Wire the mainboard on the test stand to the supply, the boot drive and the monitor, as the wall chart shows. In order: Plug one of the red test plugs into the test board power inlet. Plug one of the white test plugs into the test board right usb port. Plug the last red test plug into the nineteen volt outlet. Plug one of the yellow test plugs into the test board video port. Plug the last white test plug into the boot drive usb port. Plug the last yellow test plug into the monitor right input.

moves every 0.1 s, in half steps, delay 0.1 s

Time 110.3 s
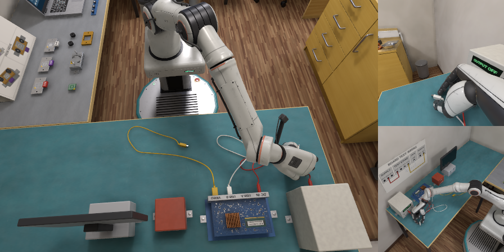C565 R598704319532582548583500444006t523547677i522586678m509562606r486557594l470555585e502611384

R499508504t498499500i499503500
R499504504t497492499i498510499
R499500504t497489499i498513499
Rt497488500i498513500
Rt498490500i499510500
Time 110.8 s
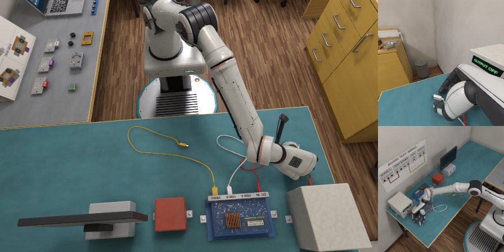C565 R599704319532582548583500444019t521539676i521596677m509562606r486557594l470555585e502610384

R497502503t499497500
R497506503t501508499i501494499m500500498r500500498l500500498
Rt502518497i503483497m500499495r500500496l500500496
Rt503528493i504473494r500500496l501500496
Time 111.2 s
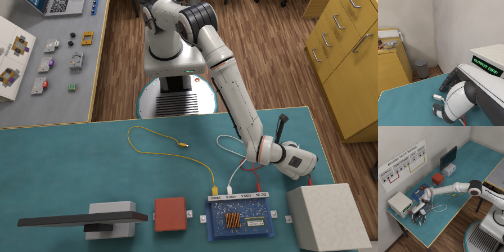C565 R598704319532582548583500444014t523542675i522592676m509562603r486557592l470556583e502610384

Rt501526492i503477493m500500495r500500496l501501496
R499500501t500511497i501490497m500500495r500500496l501501496
Rt499504500i500497500r500501496
Rt499496502i499504502m500500496r500501496l500501497
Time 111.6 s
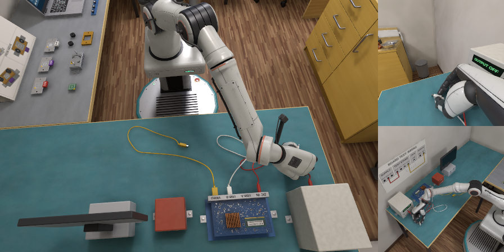C565 R598705319532582548583500444000t523555672i524581674m509562597r486557586l470557578e502610384

Rt498489503i498511503m500500496r500501496l500501497
R499500501t498486503i498513503m500500496l500501497
Rt498485503m500501501r499501501l500500501
Rt499497502i499502502m500500506r499500505l501499505
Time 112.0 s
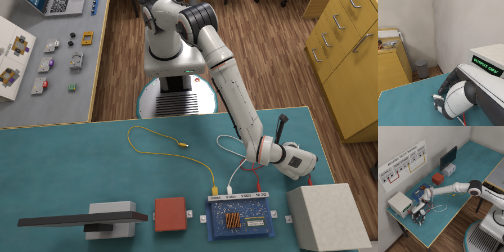C565 R599704319532582548583500444009t523545675i522590677m509562593r486558583l469558575e502610384

Rt499507499i500494499
Rt500516497i501487497m500500501r500501501l501500501
R497504503t501521494i503481494m500500496r500501497l500501497
Rr500501496
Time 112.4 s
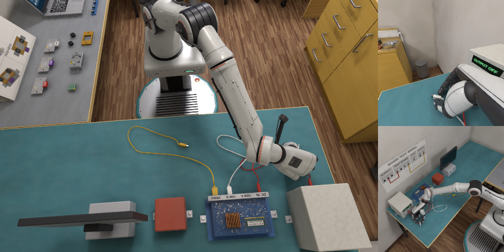C565 R598705319532582548583500444000t524555674i523581675m510562596r486558586l470557578e502611384

Rm500500496r500501496l500501497
Rt499512496i501490497m500500496r500501496l500501497
Rm500501496l500501497
Ri501488496r500501497
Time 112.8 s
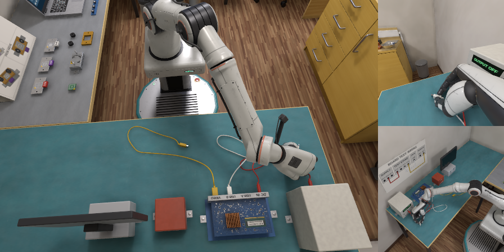C565 R598705319532582548583500444000t524555674i523581675m510562592r486559582l469559574e502610384

Rt500513496m499502498r500502498
Ri502488496
hold
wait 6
R499476501
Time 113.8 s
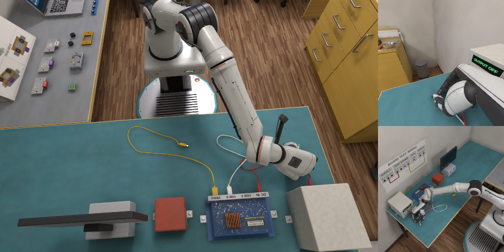C565 R598705319532582548583500444000t524556674i523580676m509564589r486561580l469559573e502610384

R496452502
R483430498507508501500t500514495i502486495l500500499
R467426494516516501500t500507498i501492498m500500499l500501499
R454436490521522501500t500505499i501494499
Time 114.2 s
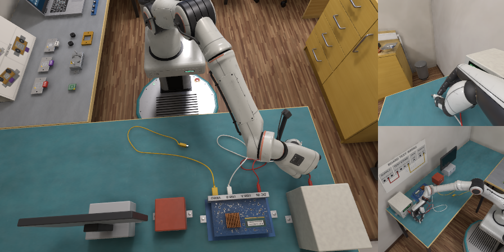C565 R595692318535579550579504439000t523556674i523581676m509564589r486561579l468559572e499604387

R446448488527526501500t500507498i501492498l501500500
R443460488527528501500t501510497i502490497
R443466488527526501500t501513496i502488496
R442470489527526501500t501515495i502486495
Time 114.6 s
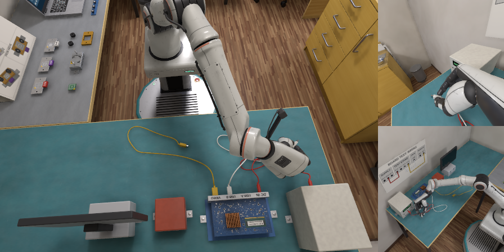C565 R586683316544570556567515427000t523555675i523581677m509564588r486561579l469559572e493598388

R439474489527526501500t501514495
R439476489527526501500t501516495i502484494
R440478491526526502500i503484494
R437482491527526501500
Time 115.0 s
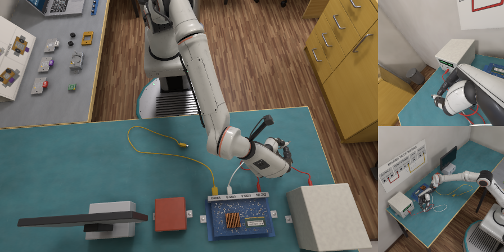C565 R572677313558557558549533419000t523556675i523581677m509564588r486561579l469559572e484591391

R437484491525526499500
R437488491525526499500
R436488492525526499500
R436490492525526499500
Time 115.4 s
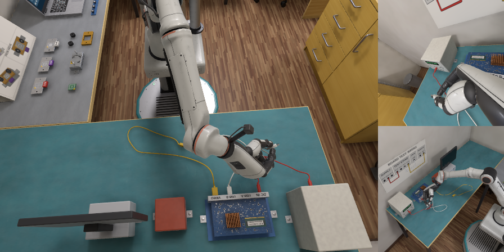C565 R559674310571545555532549419000t523556675i523581677m509564588r486561579l469559572e478588393

R438492494525526499500
R438494494527526498500
R436494495527526498500
R436494495527526498500
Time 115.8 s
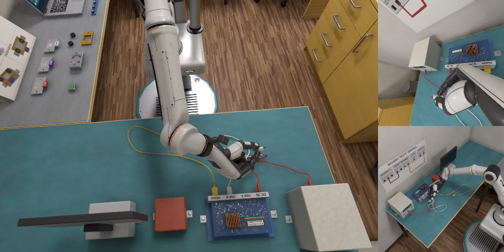C565 R546672308582533547516565425000t523556675i523581677m509564588r486561579l469559572e472585395

R436494495525526499500
R436498495527526498500
R439496498525524496500
R439496498525526496500
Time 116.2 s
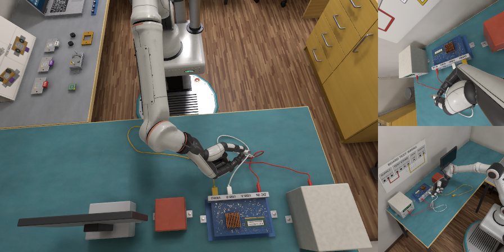C565 R533671306591523534503578438000t523556675i523581677m509564588r486561579l469559572e466582398

R439498498525526496500
R439498498525526496500t502513495i502486495
R438500499525526496500t502515494i502484494
R438500499525526496500
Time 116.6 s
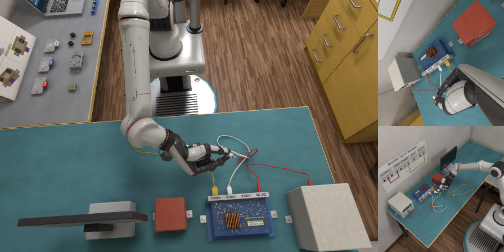C565 R520670304597515518494589455000t523556675i523581677m509564588r486561579l469559572e461580400

R441500499524526495500t503516494i503483494
R441500499524526495500
R442504500524528495500t502513496i502486495
R442508500524528495500t501511497i501488496
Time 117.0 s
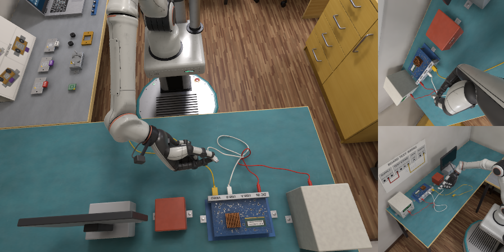C565 R507671303600510499490596474000t524556675i523581677m509564588r486561579l469559572e457579403

R443510502525526494500t502513496i502486495
R443514502525526494500t501511496i502489496
R443516499524528492500t501513495i502486495
R445518500522528491500t502515494i503484494
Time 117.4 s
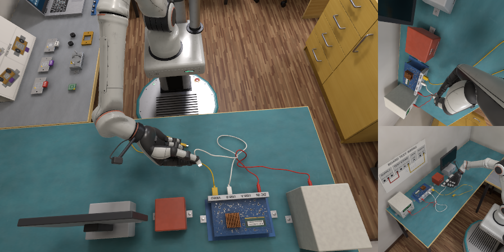C565 R494674301598506479492600495000t524556675i523581677m509564588r486561579l469559572e453579404

R446522502524528492500t502516494i503483494
R448524497524528492500
R449526496522528491500t501514495i502485494
R450532495522528491500t501516495i502483494
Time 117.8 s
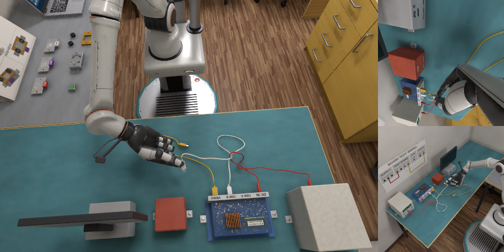C565 R482679299591505460500599514000t524556675i523581677m509564588r486561579l469559572e449580403

R454538490522528491500
R465548473517522494500
R476552458513516495500t502516494
R487544452
